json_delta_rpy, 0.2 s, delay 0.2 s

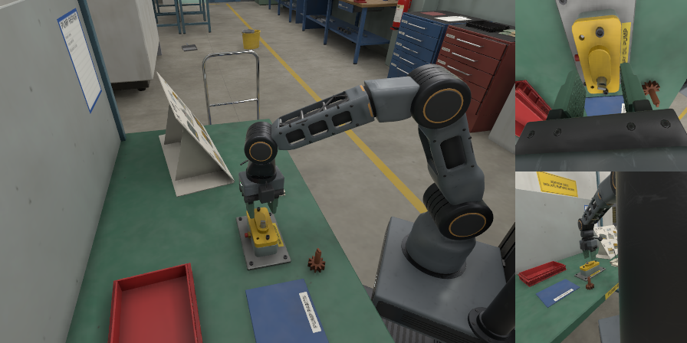R 486 184 109, 0 0 -100, -72 -69 0, 46. Base. Camera 241 696 633, 36 -72 -59, -90 -44 -1

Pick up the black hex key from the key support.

{"arm": {"position": {"x": 21.5, "y": -31.5, "z": 2.5}, "rotation": {"roll": -0.8, "pitch": 1.5, "yaw": 20.0}, "grip": 0.25}}
